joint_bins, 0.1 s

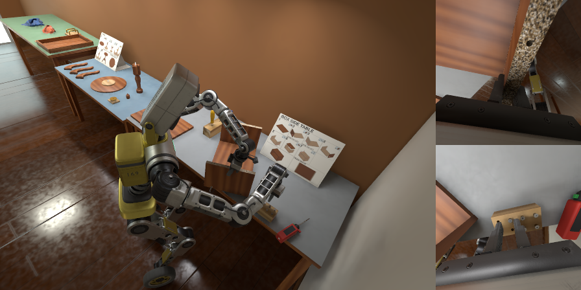R joints 69 29 -63 70 -112 97 2, 552 -201 834, 1 2 -100, 53 -84 -1, 23. L joints 115 -8 -125 75 -43 77 32, 391 -44 897, -24 14 -96, -51 -86 0, 18. Torso joints 347. Base. Camera 17 -752 1780, 28 69 -66, 95 -30 9

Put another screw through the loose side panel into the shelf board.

128 128 128 128 128 128 128 53 128 128 128 128 128 128 128 0 128 128 128 128
